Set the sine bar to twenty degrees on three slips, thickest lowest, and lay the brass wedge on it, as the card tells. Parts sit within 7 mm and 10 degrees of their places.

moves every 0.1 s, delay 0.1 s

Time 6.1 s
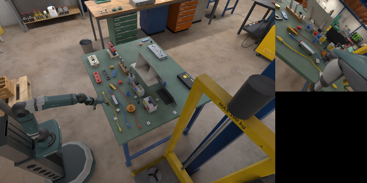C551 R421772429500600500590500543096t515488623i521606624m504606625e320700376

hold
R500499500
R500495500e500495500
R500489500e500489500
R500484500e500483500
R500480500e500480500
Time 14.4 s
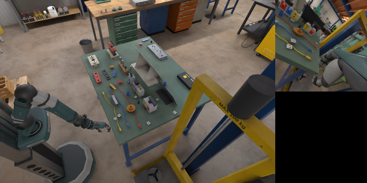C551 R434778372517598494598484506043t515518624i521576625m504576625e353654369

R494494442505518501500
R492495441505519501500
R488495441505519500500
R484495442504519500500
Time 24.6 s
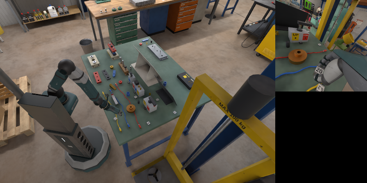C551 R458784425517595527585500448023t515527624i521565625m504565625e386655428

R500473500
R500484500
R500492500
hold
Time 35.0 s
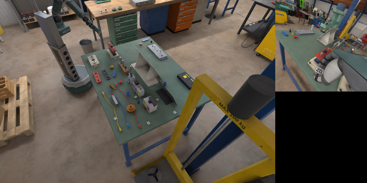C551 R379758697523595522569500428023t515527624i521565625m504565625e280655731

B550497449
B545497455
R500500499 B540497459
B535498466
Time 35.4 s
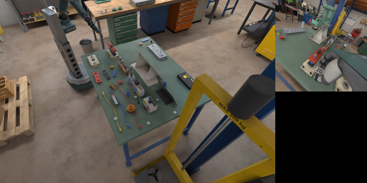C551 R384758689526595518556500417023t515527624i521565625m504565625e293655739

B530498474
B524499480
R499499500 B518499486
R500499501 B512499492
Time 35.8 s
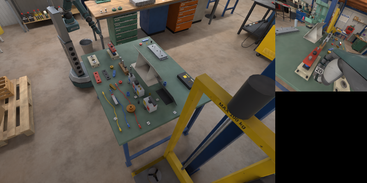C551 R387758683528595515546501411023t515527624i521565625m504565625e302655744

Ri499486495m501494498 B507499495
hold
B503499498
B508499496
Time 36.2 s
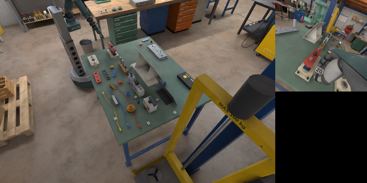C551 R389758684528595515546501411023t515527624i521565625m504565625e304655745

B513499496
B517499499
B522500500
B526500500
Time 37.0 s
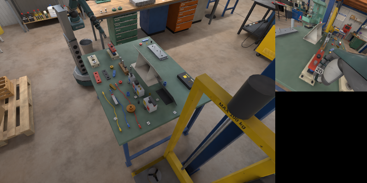C551 R400758688529595514541501409023t515527624i521565625m505565625e320655755

B546501498
B549501496
B552501493
B556501490
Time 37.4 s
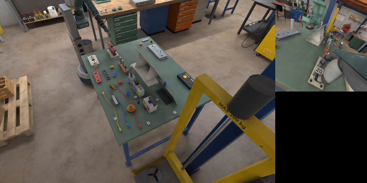C551 R412758696529595513540501408023t515527624i521565625m505565625e331655762

B559501489
B562501487
B565500485
B567500484
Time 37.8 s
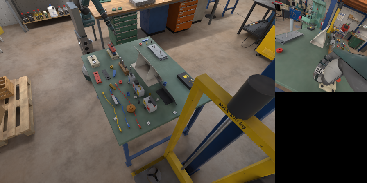C551 R430758705530595512536501407023t515527624i521565625m505565625e351655774

B569500483
B571500483
B573500481
B575500481
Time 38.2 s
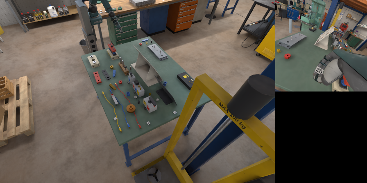C551 R450758714530595511532501405023t515527624i521565625m505565625e375655787

R499500500 B576499480
B577499479
B578499480
B578499481
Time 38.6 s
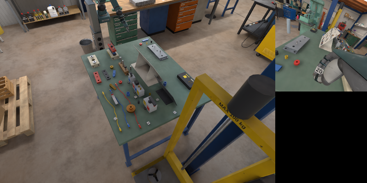C551 R472758722531595509527500404023t515527624i521565625m505565625e401655799

B579499480
B579499481
R501499500 B579499481
B578499481
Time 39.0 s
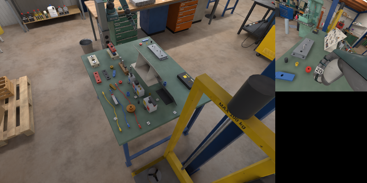C551 R496758730531595507522500402023t515527624i521565625m505565625e430655811

B577499481
R500500500 B576499481
B575499482
B574499482
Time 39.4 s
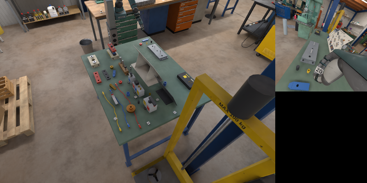C551 R521758737531595506516501401023t515527624i521565625m505565625e458655820

B572499483
B570499483
B568499484
B565499484
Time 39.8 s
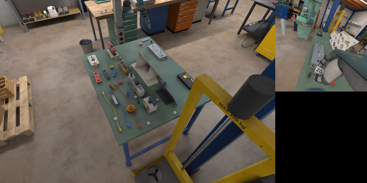C551 R546758742532595504511501401023t515527624i521565625m505565625e492655830

B563499485
B560499486
B557499487
B554499488
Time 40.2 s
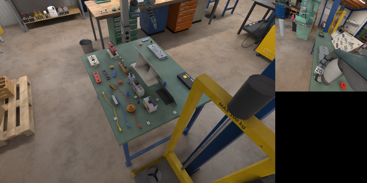C551 R564758744532595503507501400023t515527624i521565625m505565625e509655834

B551499489
B547499490
B543499491
B539499491
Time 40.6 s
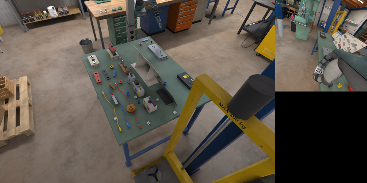C551 R580758746532595501503501400023t515527624i521565625m505565625e529655838

B536499492
B532500494
Rt503520494i499487496 B527500496
B523500495
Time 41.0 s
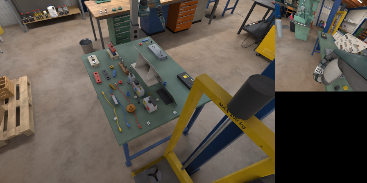C551 R593758748532595501501501400023t515527624i521565625m505565625e546655840

B519500494
B515500496
B510500497
hold
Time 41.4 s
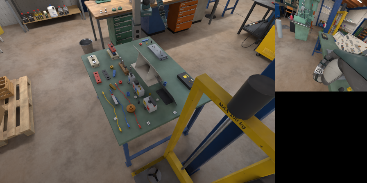C551 R598758748532595500499501400023t516527624i520565625m505565625e551655841

B502500498
B504500497
B508500494
B512500490
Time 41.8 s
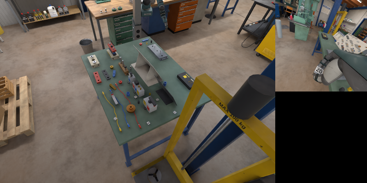C551 R599758748532595500499501400023t516527624i520565625m505565625e553655841

B517499486
B521499482
B525499480
B529499478
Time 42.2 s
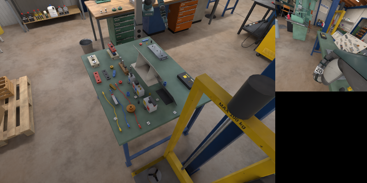C551 R600758746532595499495501400023t516527624i520565625m505565625e557655841

B534499474
B538499470
R500500500 B542499466
B545498463
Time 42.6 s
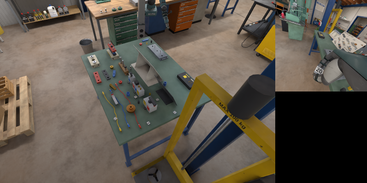C551 R604758741532595496486501401023t516527624i520565625m505565625e571655840

B548498460
B552498458
B555498456
R500499500 B559497452
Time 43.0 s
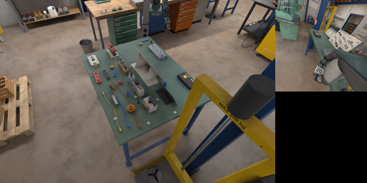C551 R606758735531595493476501403023t516527624i520565625m505565625e583655837

B561497449
R499500499 B564497448
B567496446
B569496444
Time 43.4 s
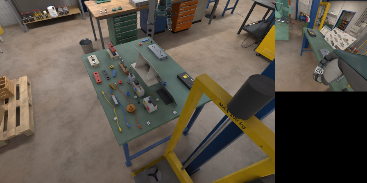C551 R610758726529595488460500408023t516527624i520565625m505565625e606655829

Rt501519495m500494499 B570496443
B572496442
B574496440
B576495439
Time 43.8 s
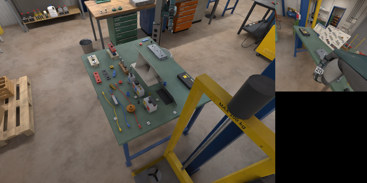C551 R611758715527595483445500417023t515527624i520565625m504565626e626655817

B576495437
B578495437
B578495438
B578495437
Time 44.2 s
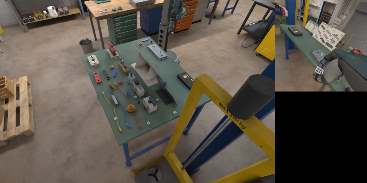C551 R612758704523595478430500428023t515527624i520565625m504565626e645655801

B578495436
B578495437
B578495437
B577495438
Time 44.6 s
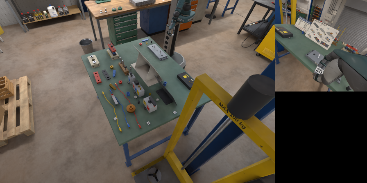C551 R609758694519595474419500441023t515527624i520565625m504565626e657655787

B576495439
B575495441
B574496443
B572496444
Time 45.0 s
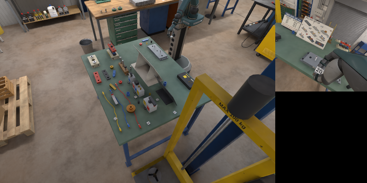C551 R605758683514595471410500457023t515527624i520565625m504565626e669655766

B569496445
B568496446
B566496450
B563497451
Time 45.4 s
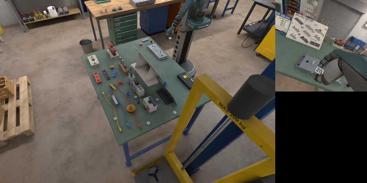C551 R599758673508595469403500475023t515527624i520565625m504565626e678655740

B560497454
B557497456
B554498459
B551498463
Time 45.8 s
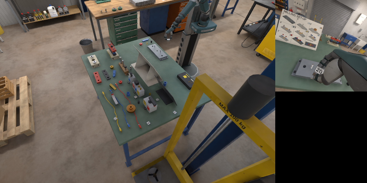C551 R593758667504595468401500490023t515527624i520565625m504565626e681655722

B548499465
R500499501 B544499466
B540499469
B536499472
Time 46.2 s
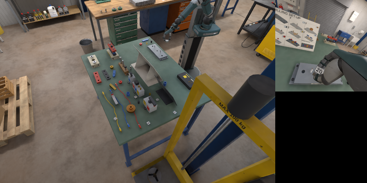C551 R588758662500595468400500501023t515527624i520565625m504565626e682655707

B533499476
Ri500487496m500493497 B528500480
B524500483
R501499500 B520500485
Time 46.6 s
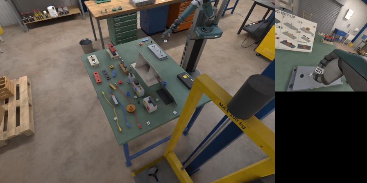C551 R585758659498595468400500508023t515527624i520565625m504565626e681655699

B516500487
R500500499 B511500491
B506500493
hold
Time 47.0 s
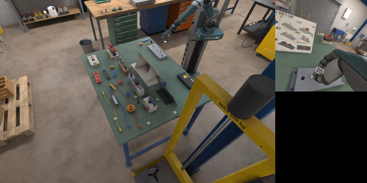C551 R583758656497595468401501511023t515527624i521565625m504565626e681655694

hold
hold
hold
hold
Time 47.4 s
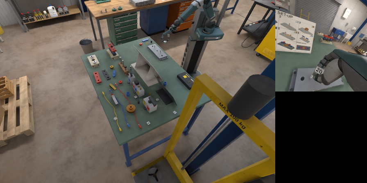C551 R583758657497595468401501511023t515527624i521565625m504565626e681655694

hold
hold
hold
R502503486500498500500
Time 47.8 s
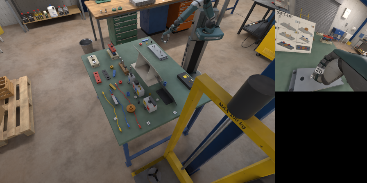C551 R583758657497595468401501512023t515527624i521565625m504565626e681655694

R504506471499495500500
R505509457499494500500
R507511449498493500500
R509512445498492500500
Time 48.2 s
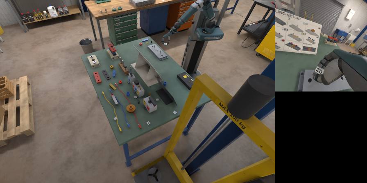C551 R585761641500594466400501503023t515527624i521565625m504565626e678658688

R511511444498492501500
R512510445498492501500
R513510445498492500500
R515510446498492500500
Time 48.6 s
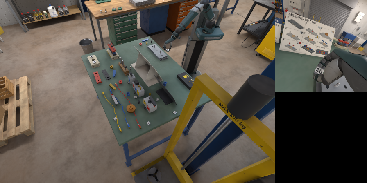C551 R589766621503594465400500493023t515527624i521565625m504565626e676662681

R518509446498493500500
R521509447497493500500
R524509448497493500500
R526510450498492500500
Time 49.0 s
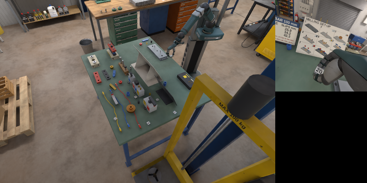C551 R596770599507592462402500482023t515527624i521565625m504565626e675667671

R528509451498492500500
R530510453498493500500
R532511453498493499500
R532512454498493499500
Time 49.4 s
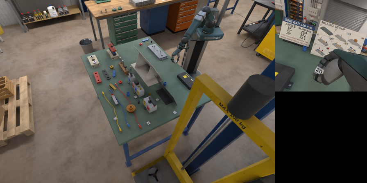C551 R610775577512591461405500470023t515527624i521565625m504565626e678674659

R532513455498493500500
R533513456498493500500
R532513459498494499500
R527511467498495499500
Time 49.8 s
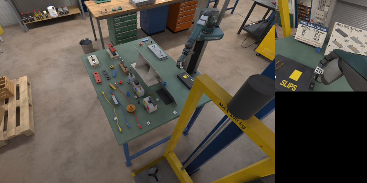C551 R621780561517590461408500462023t515527624i521565625m504565626e680679652

R520508476499496500500
R511504487499498500500
hold
hold
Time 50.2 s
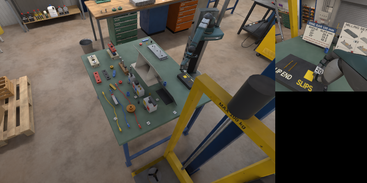C551 R628783552519590460409500458023t515527624i521565625m504565626e683684646

hold
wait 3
R504506491500498500500
R507513483501497500500
R507518483501497500500
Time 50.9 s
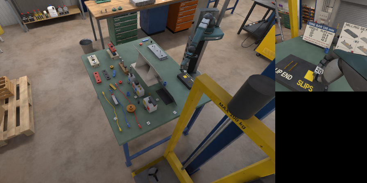C551 R629784550519590461410500456023t515527624i521565625m504565626e683687644

R504518490
R502516496
R501512498
hold
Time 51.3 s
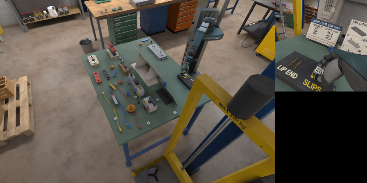C551 R631791546520590462411501454023t515527624i521565625m504565626e682692641

hold
R500501500t502520494i500488497
hold
Rt501515496i500491498m500495498
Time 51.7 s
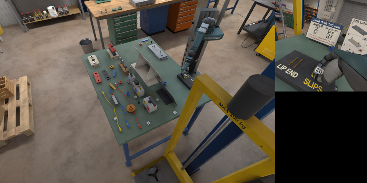C551 R631793546520590461411500454023t516527624i521565625m504565625e682693641

Rt500505499i499497499m500498500
Rt500499500i499501499m500501500
Rt500497500i499503500m500503500
Rt500495500i500505500m500505500
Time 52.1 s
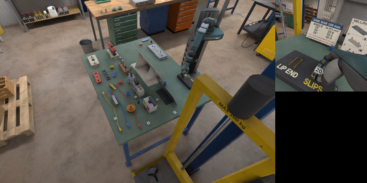C551 R631793546520590461411500454025t516526625i521565625m504565626e682693641

Rt500491500i500511500m500512500
Rt500493500i500508500m500513500
Rt500496500m500511500
Rm500507500
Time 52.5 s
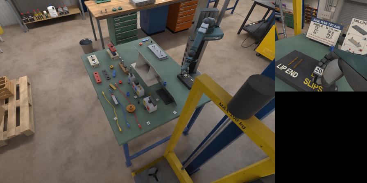C551 R631793546520590461411500454041t516518625i521574625m504575625e682693641

hold
R501498500m500502500
R501486500m499500500
R500474500m500497500
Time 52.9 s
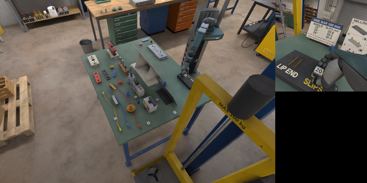C551 R631793546520590461411501454046t515517625i521575625m504581625e682693641

R500469500m500495500
R500474500
R500484499
hold
